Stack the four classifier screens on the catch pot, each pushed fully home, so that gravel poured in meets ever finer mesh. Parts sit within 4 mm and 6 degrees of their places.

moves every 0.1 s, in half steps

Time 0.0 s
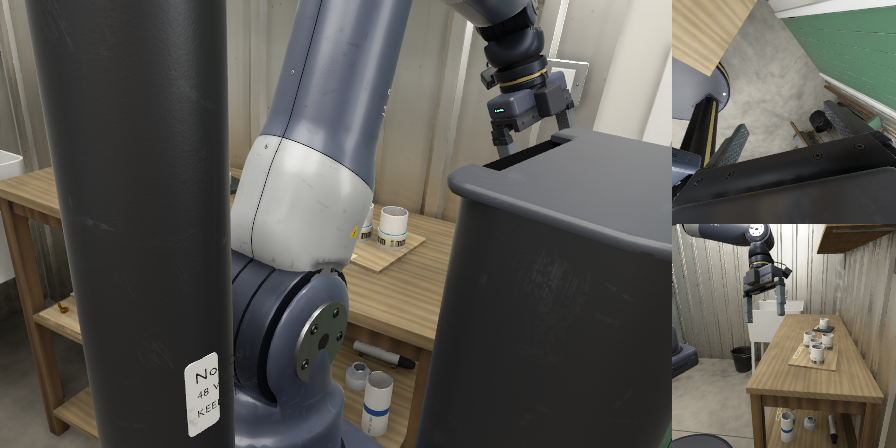C525 R583554426542590490578469554110e513476365

R498500499
B501501498
B505505493
R498498499 B511511485
B517516478
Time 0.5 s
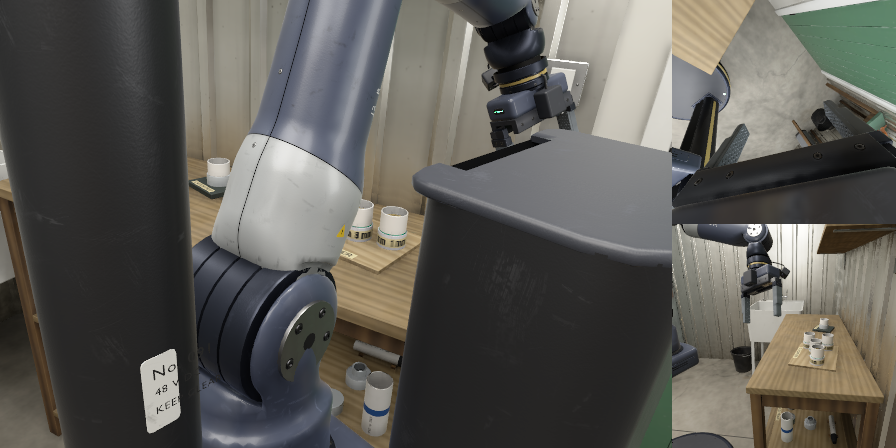C525 R583555424542590489579469552110e511476365

B523521471
B528525465
B532529458
B536533453
B541537448
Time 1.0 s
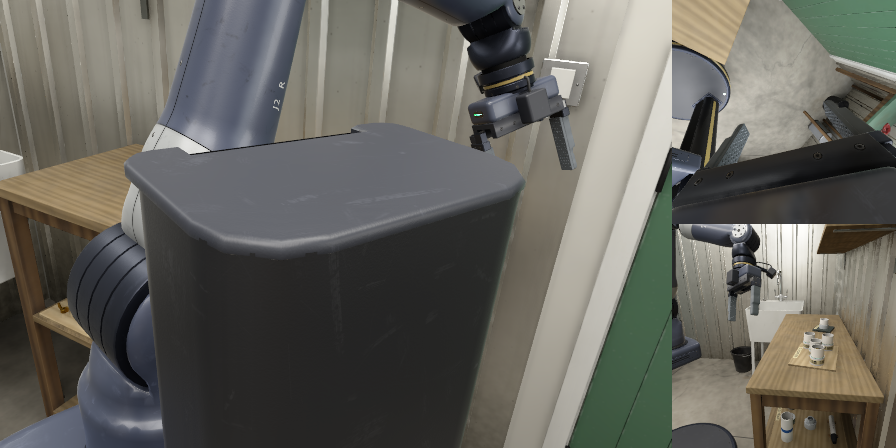C525 R573555411540590482587469539110e495476364

B546540442
B548542439
B550544436
B551545435
B554546432
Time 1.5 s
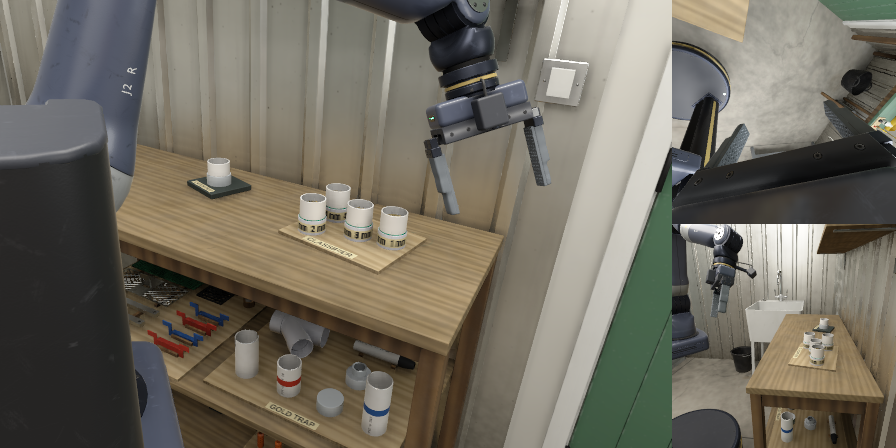C525 R558554397535590474593469520110e469476368

B555547431
B555547431
B553546432
B551544435
B549543437
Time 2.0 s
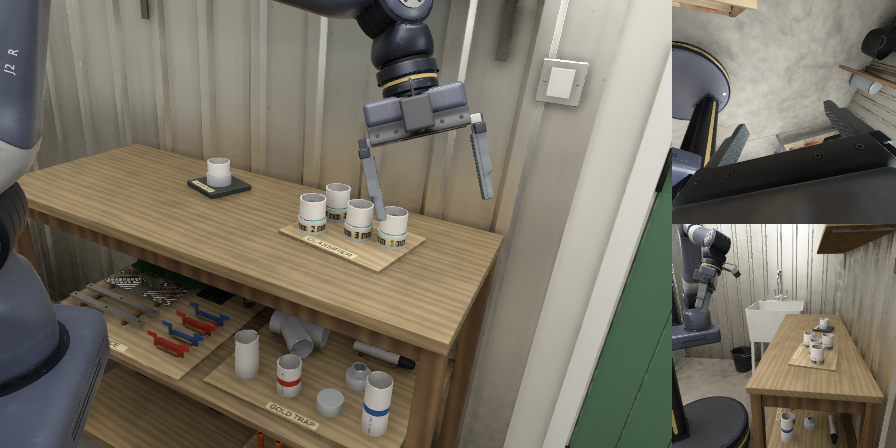C525 R533554384527590466595469493110e443476379

B547542440
B543538445
B539534451
B536532454
B530528460
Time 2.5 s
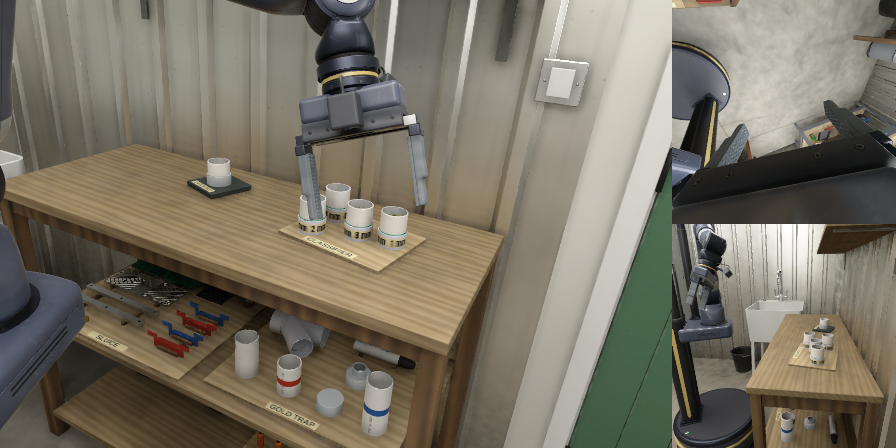C525 R515554380520590461592469475110e425476393

B524522468
B520518474
B514513482
B509509488
hold
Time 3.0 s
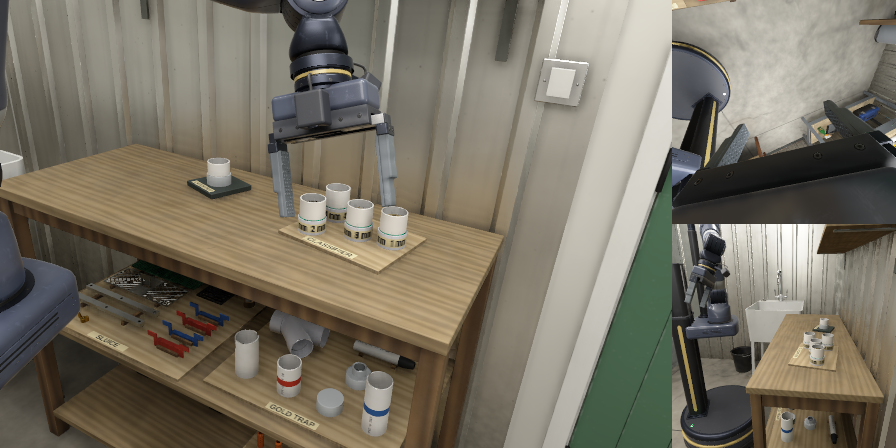C525 R508554379517590460590469468110e418476400

hold
hold
hold
hold
R504504517503502499468
